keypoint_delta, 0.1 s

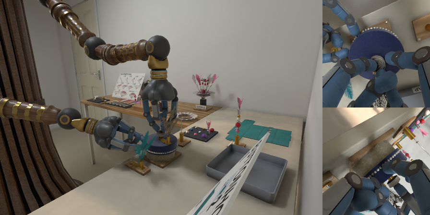R -86 295 616, 93 38 1, 38 -93 0, 0, tips 0 16 153, 28 1 181, 0 -24 112, -27 0 179. L -9 231 614, 0 100 0, 29 0 96, 0, tips 0 35 179, 13 0 179, 0 24 133, -12 0 178. Base. Camera 356, -1 25 97, 100 3 0

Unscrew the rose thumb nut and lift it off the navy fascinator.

R507500498501499500501499500t500502498i497502499m500498502r501503501 L501507500502501500497501501t500500500i500500500m500500500r500500500
